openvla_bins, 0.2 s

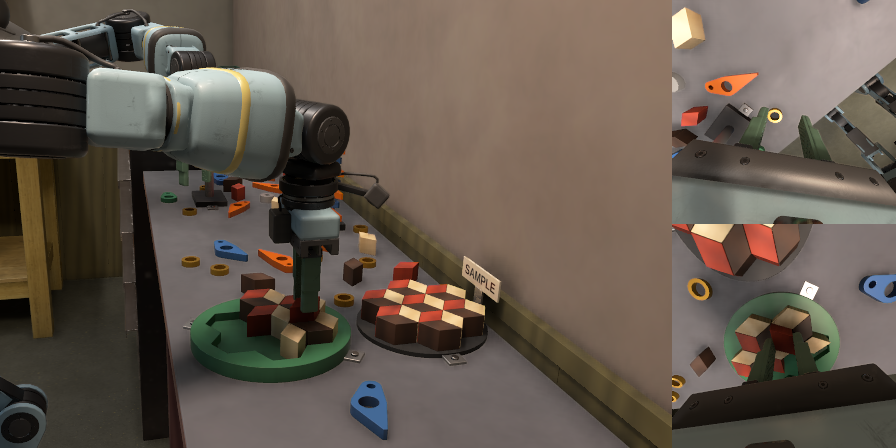R -38 91 833, -4 96 29, 30 29 -91, 26. L -278 -92 1312, -5 95 30, -68 19 -70, 43. Base. Camera 401, 5 -95 -30

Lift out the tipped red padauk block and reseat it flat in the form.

128 132 129 129 128 129 52 128 128 128 128 128 128 100 128 128 128
